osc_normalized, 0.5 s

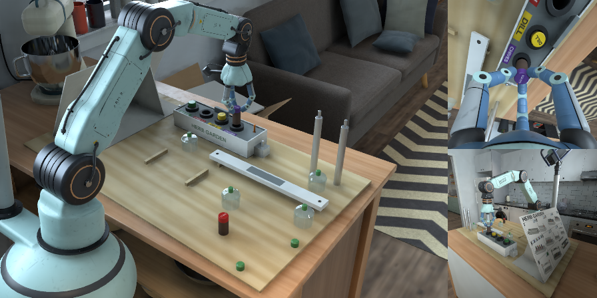R 579 -26 140, 1 -1 -100, 100 -7 1, 21, tips 0 -20 146, 15 9 146, -16 9 146. Base. Camera -557 -840 889, 67 51 -54, 60 -80 0

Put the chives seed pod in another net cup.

[0.006, -0.007, -0.206, -0.020, 0.004, 0.000, 0.91, 0.000, 0.000, 0.000, 0.000, 0.000, 0.000, 0.000, 0.000, 0.000, 0.000, 0.000, 0.000]
